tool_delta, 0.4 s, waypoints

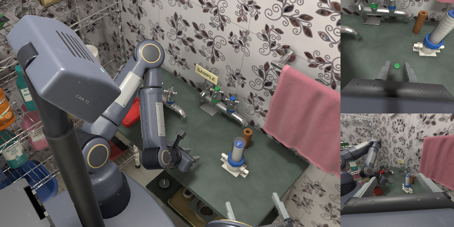R 200 829 437, -18 7 98, 98 -5 18, 110. L 72 1068 750, 54 67 52, 69 0 -72, 36. Base. Camera 1123, 0 75 66, 100 0 0

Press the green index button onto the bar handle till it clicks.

R500500500500500500500 L492501519 B500500500
